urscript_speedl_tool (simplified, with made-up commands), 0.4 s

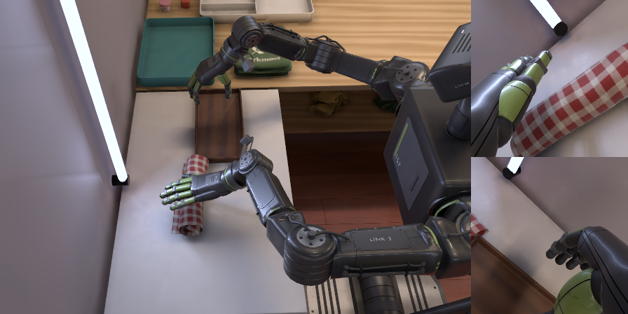R -68 931 981, 1 100 -1, -98 1 -19, 74, tips 15 2 125, 21 91 125, 4 91 125, -13 91 121, -28 93 108. L -88 1040 696, -16 99 0, 99 16 -4, 30, tips 57 -104 74, 27 -144 97, 4 -153 102, -18 -145 98, -40 -123 85. Base. Camera 1085, 0 78 63, 100 0 0

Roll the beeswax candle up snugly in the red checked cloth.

right: speedl(in_tool([0.000, 0.000, 0.000, 0.00, 0.00, 0.00]), a=5)
right: rq_move(60)
right: set_thumb([0.000, 0.000, 0.000])
right: set_index([0.000, 0.000, 0.000])
right: set_middle([0.000, 0.000, 0.000])
right: set_ring([0.000, 0.000, 0.000])
right: set_little([0.000, 0.000, 0.000])
left: speedl(in_tool([0.001, 0.042, -0.028, -0.04, 0.00, 0.00]), a=5)
left: rq_move(177)
left: set_thumb([-0.004, -0.001, 0.000])
left: set_index([0.000, 0.000, 0.000])
left: set_middle([0.000, 0.000, 0.000])
left: set_ring([0.000, 0.000, 0.000])
left: set_little([0.000, 0.000, 0.000])
set_base([0.000, 0.000, 0.000])
